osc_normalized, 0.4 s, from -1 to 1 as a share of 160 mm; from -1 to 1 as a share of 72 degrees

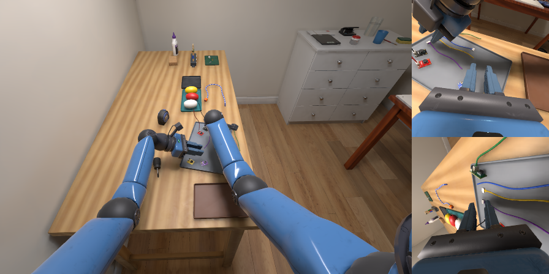R 814 -195 45, 63 -20 -75, -72 21 -66, 22. L 663 -89 55, 0 -88 -48, -100 0 0, 22. Camera 110 -15 707, 69 -13 -72, -18 -98 0

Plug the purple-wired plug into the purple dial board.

[0.084, -0.028, 0.010, -0.478, 0.114, 0.384, 0.53, 0.000, 0.000, 0.000, 0.000, 0.000, 0.000, 0.54]
